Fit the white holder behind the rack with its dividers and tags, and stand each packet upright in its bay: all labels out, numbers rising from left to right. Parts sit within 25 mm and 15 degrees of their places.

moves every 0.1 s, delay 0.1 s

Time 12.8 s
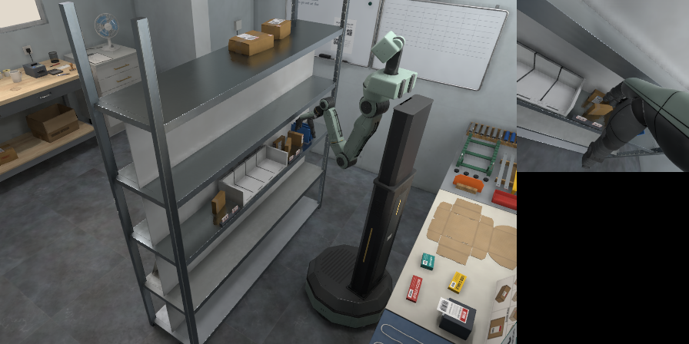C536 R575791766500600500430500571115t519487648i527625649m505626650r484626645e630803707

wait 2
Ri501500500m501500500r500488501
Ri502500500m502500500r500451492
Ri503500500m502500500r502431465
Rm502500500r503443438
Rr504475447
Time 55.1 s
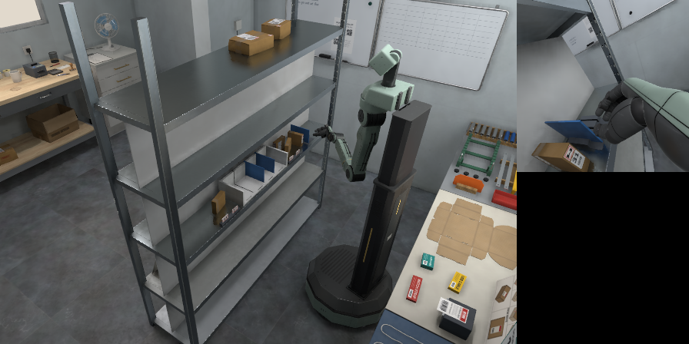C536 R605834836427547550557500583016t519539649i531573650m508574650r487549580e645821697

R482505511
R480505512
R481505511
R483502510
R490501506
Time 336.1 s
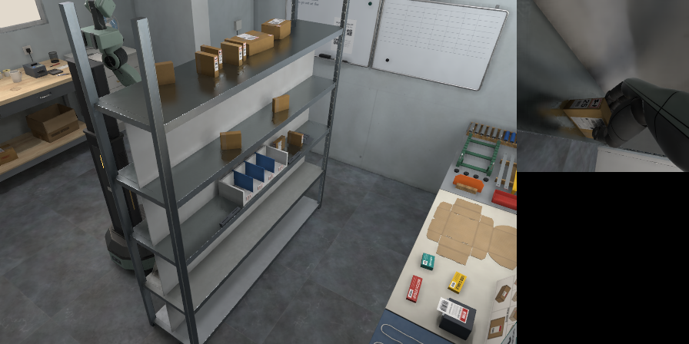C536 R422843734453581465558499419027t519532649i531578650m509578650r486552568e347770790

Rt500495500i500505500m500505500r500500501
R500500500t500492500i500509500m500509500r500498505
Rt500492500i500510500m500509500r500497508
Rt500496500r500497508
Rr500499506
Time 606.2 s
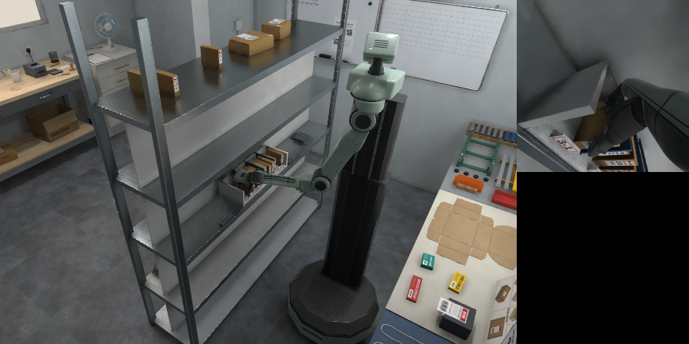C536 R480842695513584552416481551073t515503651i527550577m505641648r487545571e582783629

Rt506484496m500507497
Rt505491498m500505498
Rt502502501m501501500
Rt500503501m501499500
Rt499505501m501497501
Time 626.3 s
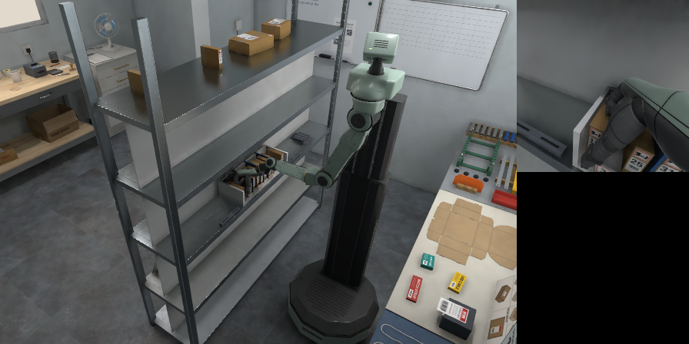C536 R471840680460586468415478548093t521485647i527550577m505645646r487545571e590784638

R500499501t500497499
R504491507t500498499
R508481515m500500499
R512474520m499501499
R513471521m499503498
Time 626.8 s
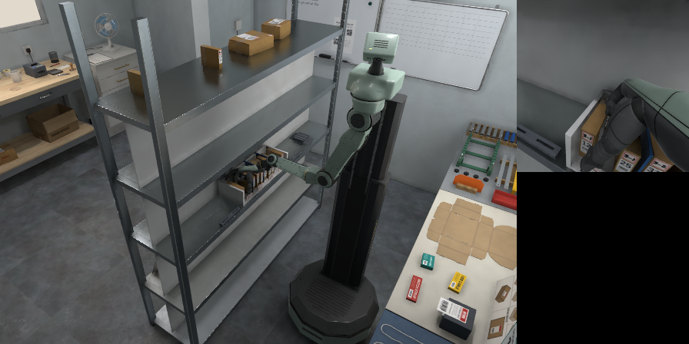C536 R473834684460586469415478548097t520482646i527550577m505645646r487545571e590784638

R512476515501499503500t500501501m499503499
R512483506503497507500m500501500
R520481492506494514500m501499501
R530475481509492520500t500499500
R536470475510491523500
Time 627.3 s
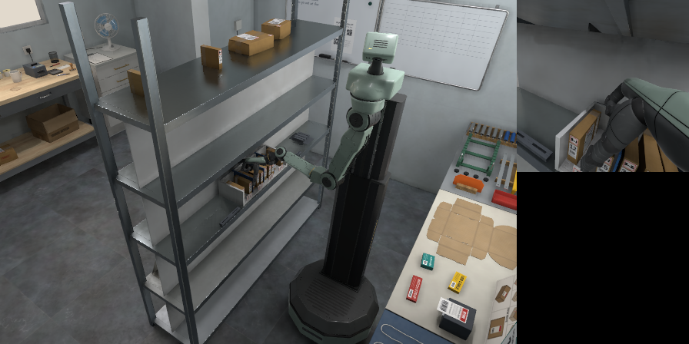C536 R482821687449581472417462540097t520483646i527550577m505647646r487545571e597786637

R537467472510491524500
R537465471511491524500
R536463471511490524500
R535460471511490523500
R534456472511491522500
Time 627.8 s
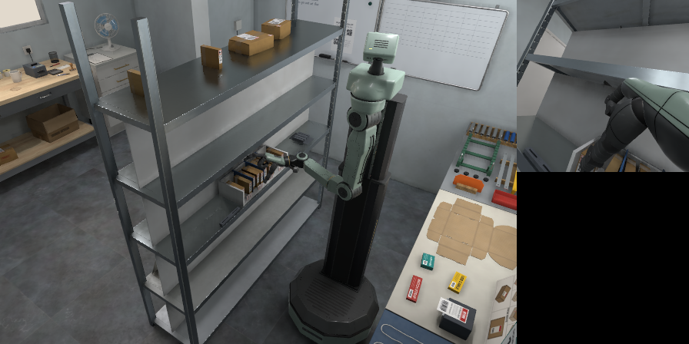C536 R501800672422558477438423515098t520481646i527550577m506647646r487545571e615790619

R532453475512492521500
R528450478512493519500
R523447483511494516500
R518443488510496513500
R512440494510498510500
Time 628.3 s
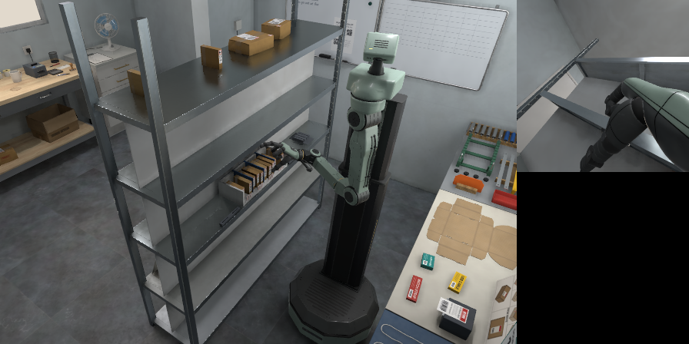C536 R516772661409535478467406489098t520481646i527550577m506647646r487545571e622789609

R507438499509499507500
R503437504508501504500
R499438508507503502500
R495438512507504500500
R492439515506505499500
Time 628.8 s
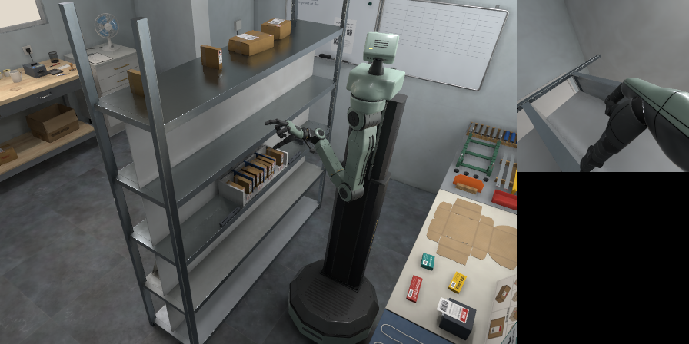C536 R518738662406531485474407474098t520481646i527550577m506647646r487545571e617790617

R490442516505506498500
R490447516504506497500
R490450516503506496500
R490454516503507496500
R490457516502507496500
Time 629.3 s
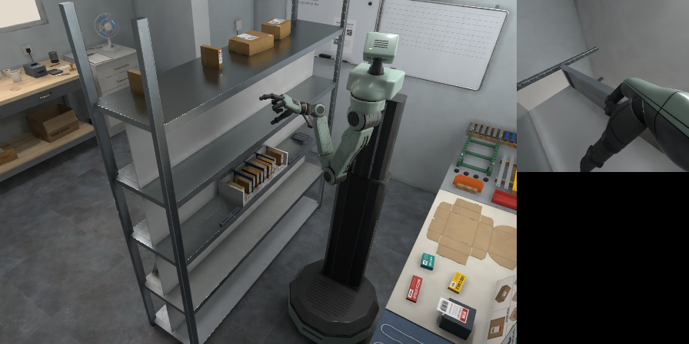C536 R513708672408539498464412469098t520481646i527550577m506647646r487545571e601785645

R491459515502506496500
R491459515502506496500
R491460516501507495500
R491461516500507495500
R492461516500507495500
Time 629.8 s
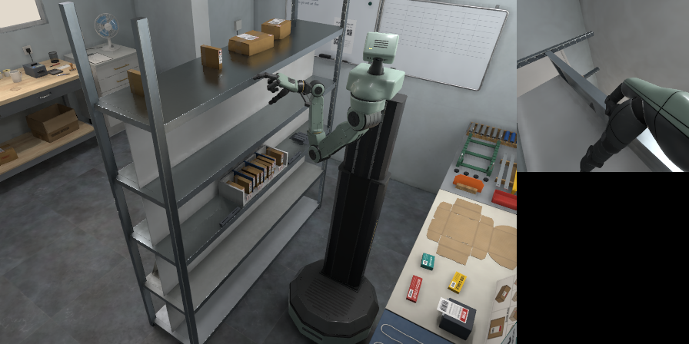C536 R508686681412547510452417472098t520481646i527550577m506647646r487545571e583769671

R493461515500507494500
R493461516500507494500
R492460517499508493500
R492460517498508493500
R490460518497509492500
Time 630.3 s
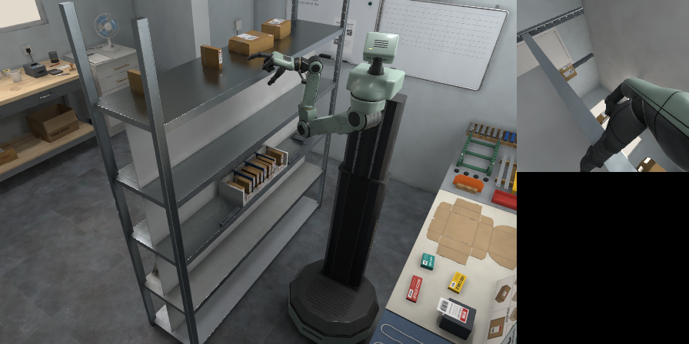C536 R503664691421558520439423481098t520481646i527550577m506647646r487545571e568742691

R487461521495511491500
R484462523494512490500
R475469525494512489500
R467476528494512488500
R461484528494512488500
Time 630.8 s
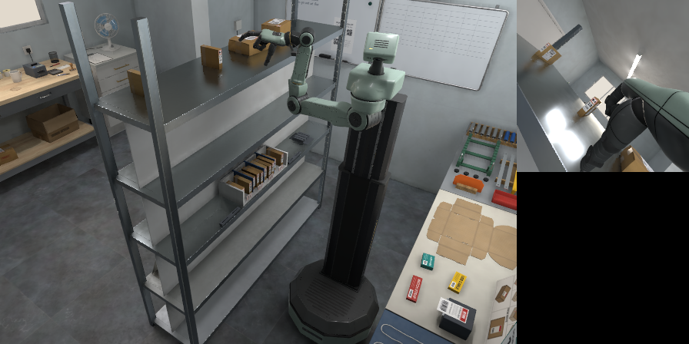C536 R494646704439575526423436503098t520481646i527550577m506647646r487545571e553710696

R458492526495511489500
R458497524496511490500
R460500521496510490500
R463503517497509491500
R464505515498508492500
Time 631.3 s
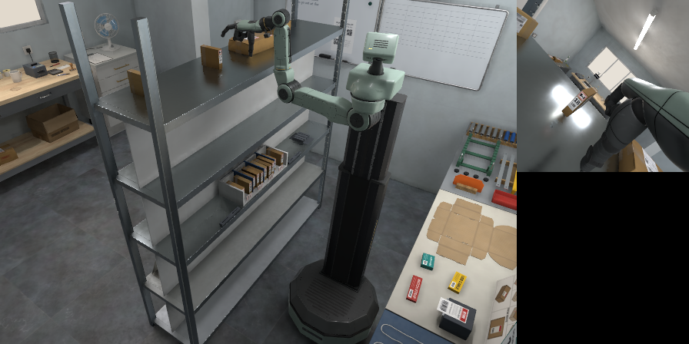C536 R473643718462589526414456525098t520481646i527550577m506647646r487545571e540689687

R466505513498508492500
R470505508498507492500
R474506505498507492500
R476506504498507493500
R479505502498506493500
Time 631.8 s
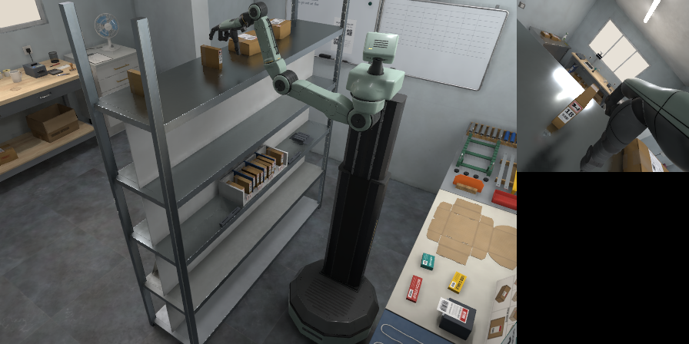C536 R458645723482595524412473540098t520482646i527550577m506647646r487545571e533673677

R484505499498506493500
R489504498498504495500
R494503498
R498502500501500500500
R500501501
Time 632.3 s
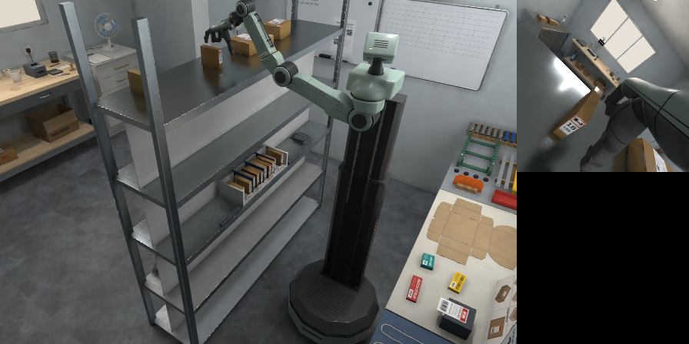C536 R452647722492598521413483547098t520482646i527550577m506647646r487545571e532661671

hold
R503499497
R510496491501501499500
R516492482503503498500
R518488472505504497500
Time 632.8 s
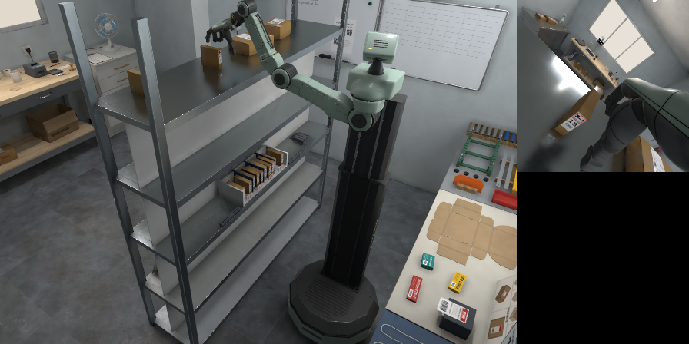C536 R455645720493597523414482548098t520482646i527550577m506647646r487545571e531663671

R513487467506503498500
R502489469506502499500
R492492477505502500500
R485497488504501500500
R486500497503501500500
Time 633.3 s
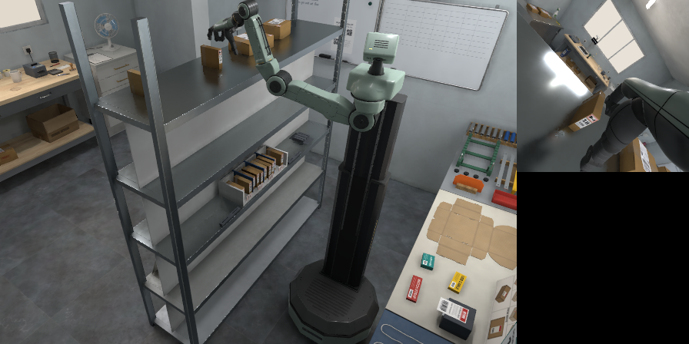C536 R457640706495594533416478550098t520482646i527550577m506647646r487545571e525667660

hold
hold
hold
hold
R500500499501500500500
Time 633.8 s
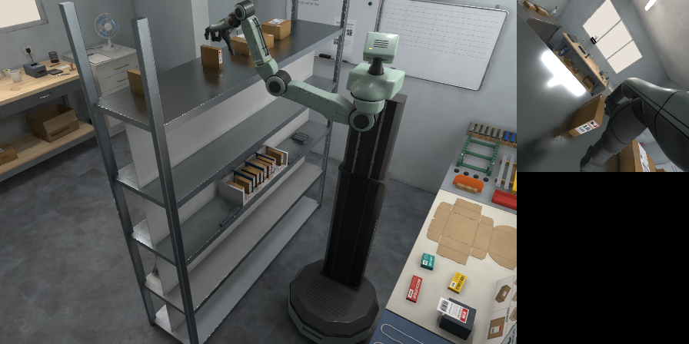C536 R454640706495594535417477550098t520482646i527550577m506647646r487545571e524667658

R499501501
R500502509499499500500
R502503519497499500500
R506504530495499500500
R507505538494499500500
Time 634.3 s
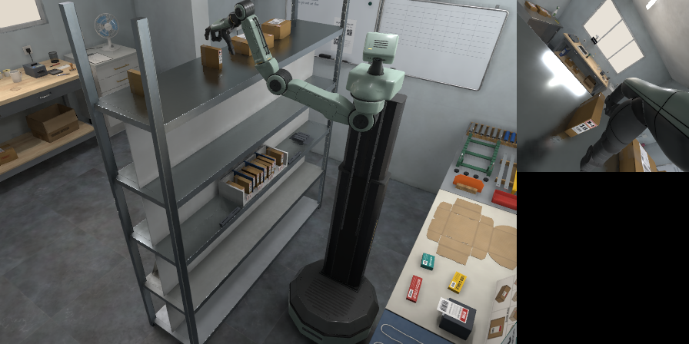C536 R454641711495594533416478550098t520482646i527550577m506647646r487545571e525666661

R502508536495498500500
R494511527495497501500
R488512513496497502500
R486509501497498502500
R491505497498499501500
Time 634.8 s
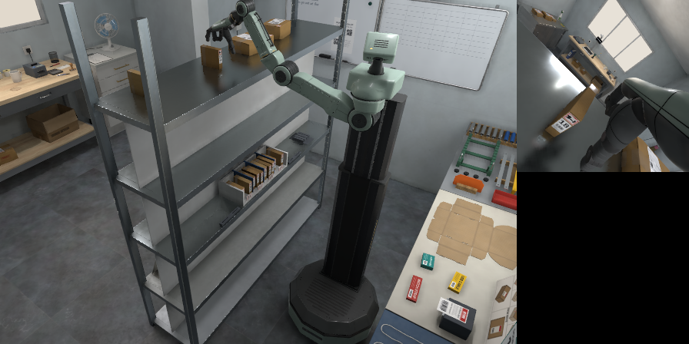C536 R452646725494597523414483548098t520482646i527550577m506647646r487545571e532660671

R497501498
hold
R501500501500500501500
hold
R500500499t499507502m500495501
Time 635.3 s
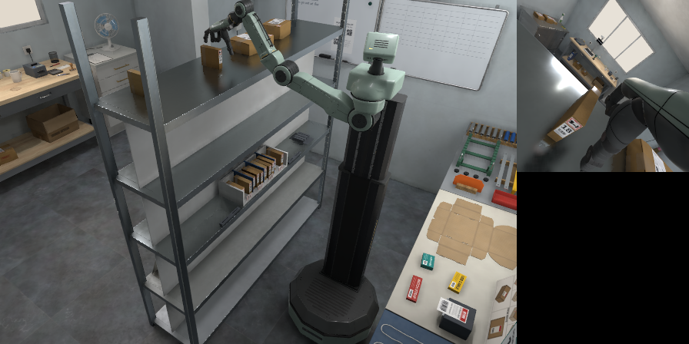C536 R451647725492597522414482548098t520482646i527550577m506647646r487545571e532659671

hold
Rm500495502
Rt500502501m500498501
hold
hold
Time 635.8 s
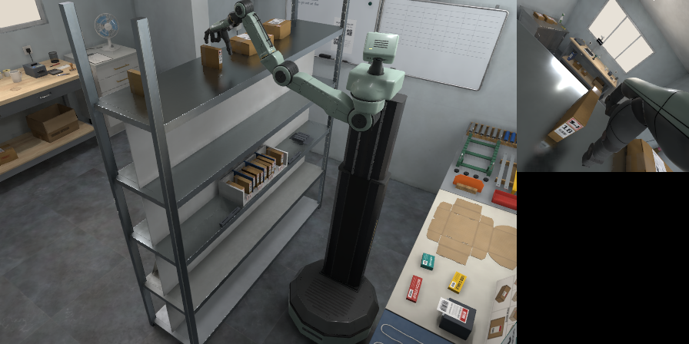C536 R451647724492597522414482548088t519488648i527550577m506641648r487545571e532660671

R500500500
hold
hold
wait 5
R499500496496499503500
R496501493492498505500
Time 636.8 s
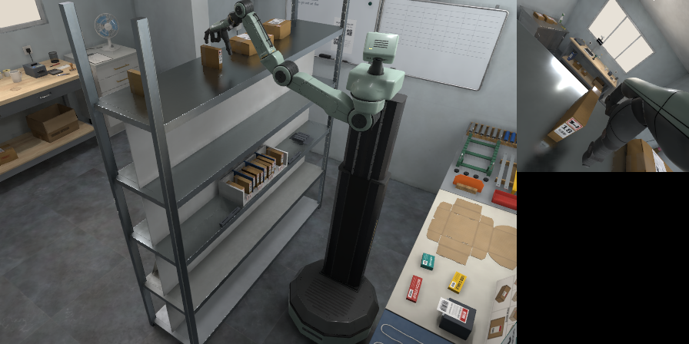C536 R450647724492597521414482548088t519489648i527550577m506641648r487545571e532660671

R495502492490497506500
R494502490489497508500
R492503488489498508500
R491504486490498506500
R492503484
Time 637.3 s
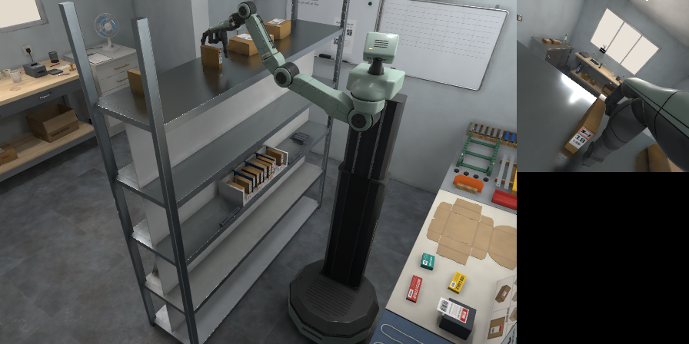C536 R446649718479598502414480548088t519489648i527550577m506641648r487545571e534663674

R495502484498499501500
R497502489
hold
hold
hold
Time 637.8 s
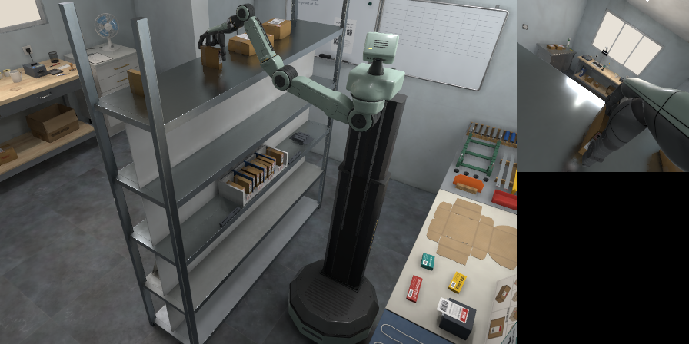C536 R444650712477597499414480547088t519489648i527550577m506641648r487545571e532666673

R501499500
hold
hold
hold
hold
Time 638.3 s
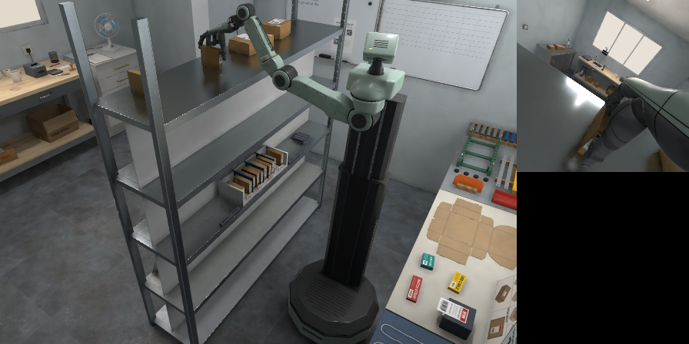C536 R444649712477597498414481547088t519489648i527550577m506641648r487545571e532666673

hold
Rt497501500m500493502
Rt496514503
Rt494517503
Rt496516503m499496501
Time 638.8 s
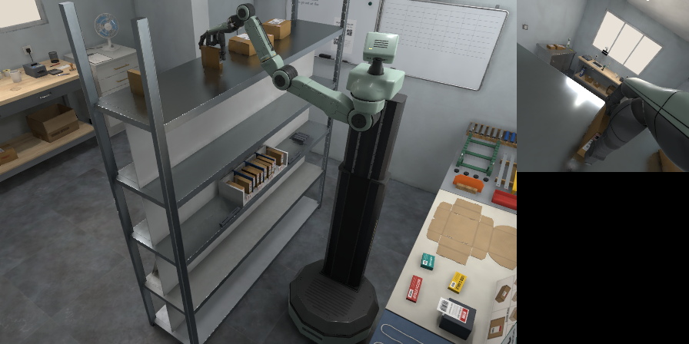C536 R444649712477597498414481547077t516497650i527550577m506635650r487545571e532666673

Rt497516502m499495501
Rt496516501
Rt496517501
Rt498513501m501489503
Rt501511501
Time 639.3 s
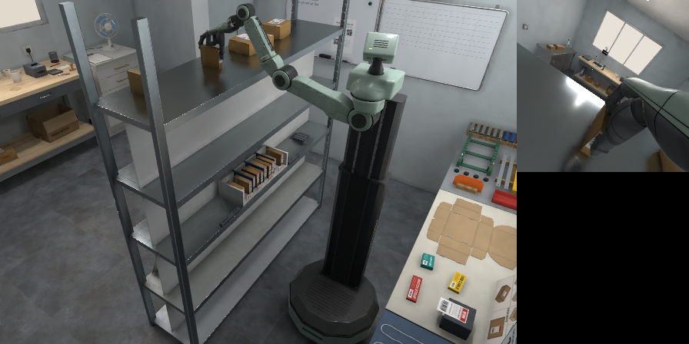C536 R444650712477597498414481547069t510507651i527550577m504640648r487545571e532666673

R501499499t505511502m500488504
hold
hold
R502492503
R506485508
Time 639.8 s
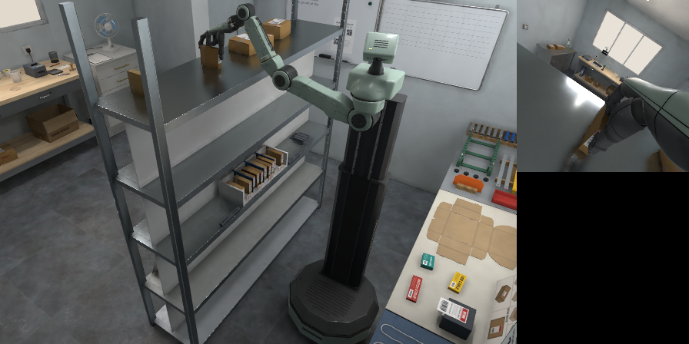C536 R444649712477597498414481547070t515507652i527550577m503641648r487545571e532666673

R513485517
R519489524
R519493522500500502500
R515496514500499503500
R515497502501498504500
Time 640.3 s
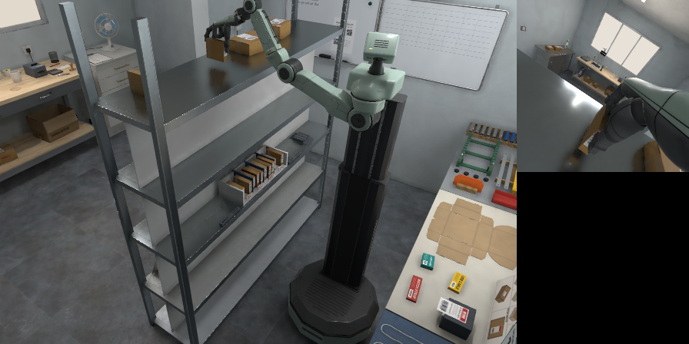C536 R452643722476597498414479547070t516507652i527550577m503641648r487545571e537659678

R518497491501497506500
R521498486500496506500
R525498484500495507500
R528497482499494508500
R529498481499494508500
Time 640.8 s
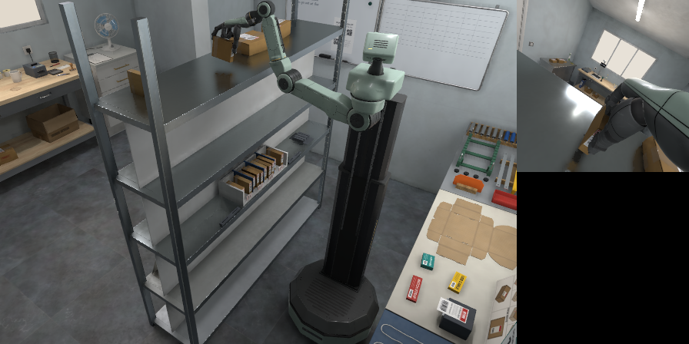C536 R462642716464593498415467541070t516507652i527550577m503641648r487545571e539674685

R530499479499494508500
R532500474499493508500
R535500472499492509500
R539501470499492511500
R543503466498491512500
